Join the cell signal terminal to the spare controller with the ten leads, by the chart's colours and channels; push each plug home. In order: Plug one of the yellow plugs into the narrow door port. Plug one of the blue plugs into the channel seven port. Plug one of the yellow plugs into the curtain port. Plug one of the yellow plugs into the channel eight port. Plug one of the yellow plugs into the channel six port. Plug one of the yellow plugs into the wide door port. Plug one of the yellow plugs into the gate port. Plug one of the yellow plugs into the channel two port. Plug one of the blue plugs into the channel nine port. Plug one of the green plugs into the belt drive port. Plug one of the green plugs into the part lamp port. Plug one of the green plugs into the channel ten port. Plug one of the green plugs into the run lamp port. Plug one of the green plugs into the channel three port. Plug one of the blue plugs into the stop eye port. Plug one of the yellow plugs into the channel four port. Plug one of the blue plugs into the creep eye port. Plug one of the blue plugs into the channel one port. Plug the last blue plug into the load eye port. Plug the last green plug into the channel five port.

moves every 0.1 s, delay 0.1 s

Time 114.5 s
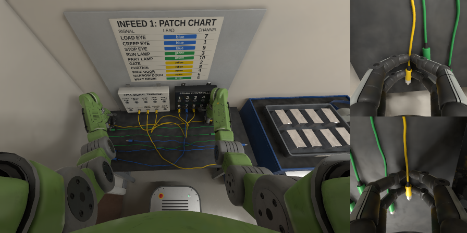C557 R555695368497600500500500600000t519490644i518506644m482512645r482487645e550630291 L391695362502600500489500401000t519509644i518495643m482488644r482512644e424627293 E500557

Rt500525485i500466476m500462475r500538475 Lt500476486i500533477m500538476r500462476
Rr500537476
hold
Lt500476485
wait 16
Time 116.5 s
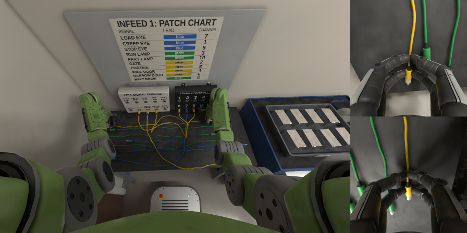C557 R555695368497600500500500600000t519492644i518504643m482511644r482488644e550630291 L391695362502600500489500401000t519508644i518496643m482489644r482512644e424627293 E500557

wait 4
R500501498 L501502498
R500493498500500500500 L501496498
R500482498500500499500 L501488498500500500500
R501467497500500498500 L502477497500502502500i500532477
R503458493500500498500 L503469495500505502500
R505451489500499499500 L507468491500511501500
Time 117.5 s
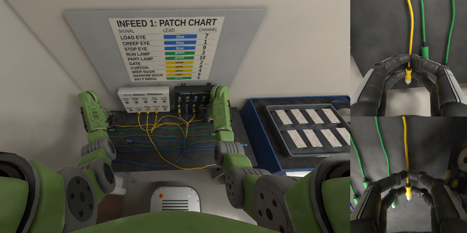C557 R555686366499600500500500600000t519492644i518504643m482511644r482488644e550630288 L392689360501600499487499401000t519508644i518496643m482489645r482511644e426627290 E500557

R505449487499496499500 L511471490500517501500
R497454488499488500500 L515479491500520500500
R487464490499479500500 L518486495500522500500
R480475494499474500500 L519492497499522500500
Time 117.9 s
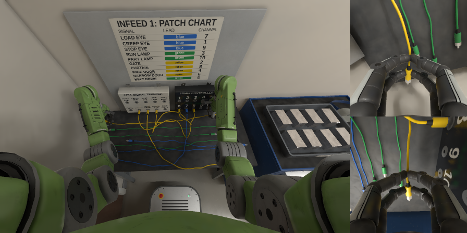C557 R554666362500600501489499599000t519492644i518504643m482511644r482488644e549625288 L396678358500600500464500407000t519508644i518496643m482489645r482511644e429628288 E500557

R477483496499473500500 L520494498499522500500
R476489497499473500500 L520495499499522500500
R476492497499473500500 L521495499500522500500
R477493497499473500500 L522496499500522500500
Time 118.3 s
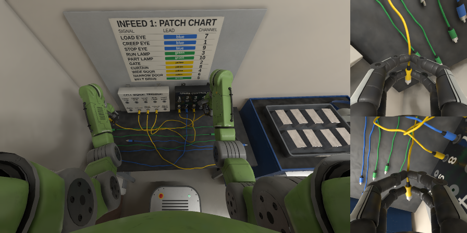C557 R545660361500600500452500588000t519492644i518504643m482511644r482488644e546621287 L405676357499600500436499423000t519508644i518496643m482489645r482511644e433628286 E500557

R477493497500473500500 L522497499500522500500
R476494497500473501500 L522496500500522499500
R476494498500473501500 L521497500500522499500
R476493498500474500500 L521497500500521500500
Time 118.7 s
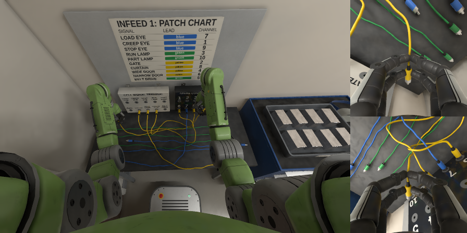C557 R533657360500600500419500558000t519492644i518504643m482510644r482488644e542618287 L414675357500600500413500451000t519508644i518496643m482489645r482511644e436628285 E500557

R476493498500474500500 L522497499500521500500
R476494498500473501500 L522497499500522500500
R477494498500473501500 L521498500500521500500
R478495500500475500500 L518500504500519500500
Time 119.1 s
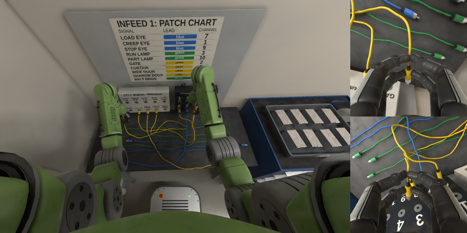C557 R524655360500600500404500528000t519492644i518504643m482510644r482488644e538615288 L422674357499600500403499476000t519508644i518496643m482489645r482511644e440628283 E500557

R481498504500478500500 L514502508500516500500
R488503509500484500500 L508505511500511500500
R494506513500491501500 L503506512500506499500
R499504510501496501500 L500504507
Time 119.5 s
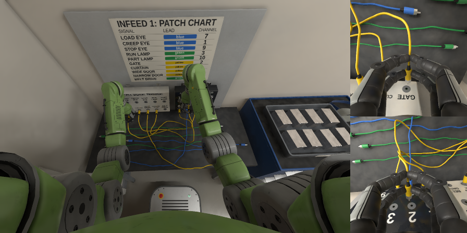C557 R518655363501600499400501500000t519492644i518504643m482510644r482488644e535613292 L427676361499600500400499496000t519508644i518496643m482489645r482511644e441627287 E500557

hold
hold
L501498497
hold
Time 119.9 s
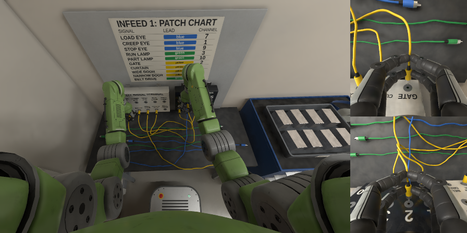C557 R517656365500600500400500498000t519492644i518504643m482510644r482488644e535614292 L427676362500600500400500497000t519508644i518496643m482489645r482511644e441627287 E500557

R500500499
hold
hold
R501499499
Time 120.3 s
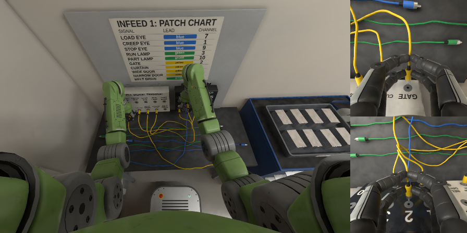C557 R517657365500600500400500498000t519492644i518504643m482510644r482488644e535614292 L427676362500600500400500497000t519508644i518496643m482489645r482511644e441627287 E500557

hold
hold
hold
hold
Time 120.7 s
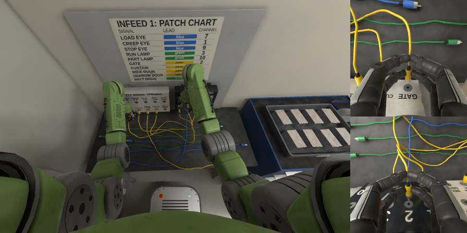C557 R517656365500600500400500498000t519492644i518504643m482510644r482488644e535614292 L427676362500600500400500497000t519508644i518496643m482489645r482511644e441627287 E500557

R501500502 L501499502
R501500505 L501499505500499501500
R501499505 L501499505
R500499504 L500500504
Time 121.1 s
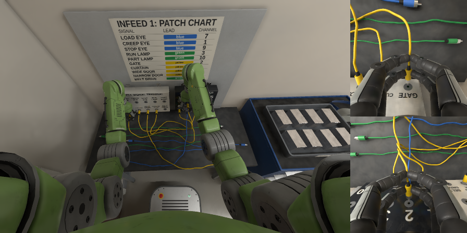C557 R518657367500600500400500498000t519492644i518504643m482510644r482488644e535613294 L427677364499600500400499496000t519508644i518496643m482489645r482511644e441626289 E500557

R500499503 L500499504
R500499503 L500498504
R501500504 L501499504
R501501506 L501499506m500537475
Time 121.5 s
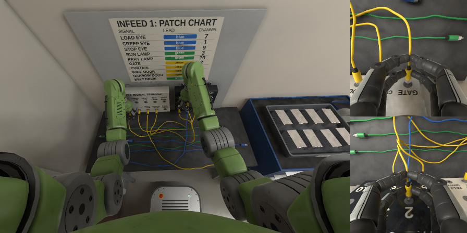C557 R517657368500600500400500498000t519492644i518504643m482510644r482488644e535613296 L427676366499600500400499496000t519508644i518496643m482489645r482511644e440626291 E500557

R500501507 L500499508
R500500509 L500499509
R500500510 L500499511
R500500512 L500499512
